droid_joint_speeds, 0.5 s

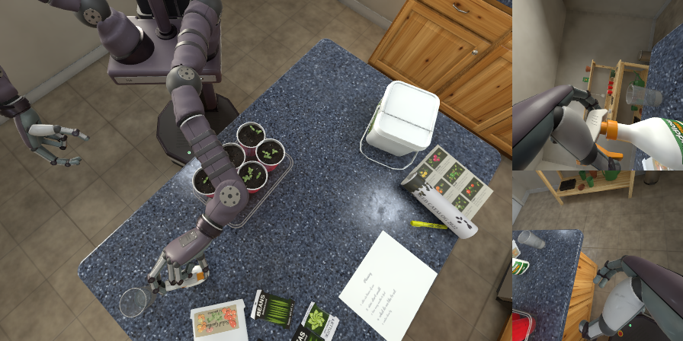R joints 68 25 68 110 143 -38 -95, 569 -172 191, 15 78 -61, 53 -58 -61, 70, tips 15 0 140, 24 85 140, 6 84 140, -9 32 70, -23 32 63. L joints -16 88 -90 46 -29 -68 41, 937 138 192, 79 -13 -59, -17 89 -42, 85, tips 15 14 139, 24 -85 141, 6 -87 141, -9 -32 70, -22 -31 62. Torso joints 578. Camera 877 297 834, -32 6 -94, 6 100 4

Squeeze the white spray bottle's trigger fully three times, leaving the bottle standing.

[0.00, 0.00, 0.00, 0.00, 0.00, 0.00, 0.00, 0.39, 0.000, 0.000, 0.000, 0.000, 0.000, 0.000, 0.000, 0.000, 0.000, 0.000, 0.000, 0.000, 0.000, 0.000, 0.000, 0.00, 0.00, 0.00, 0.00, 0.00, 0.00, 0.00, 0.51, 0.001, -0.073, -0.010, -0.003, 0.048, -0.008, -0.001, 0.047, -0.011, 0.000, -0.003, -0.012, 0.000, -0.004, -0.010, 0.000]
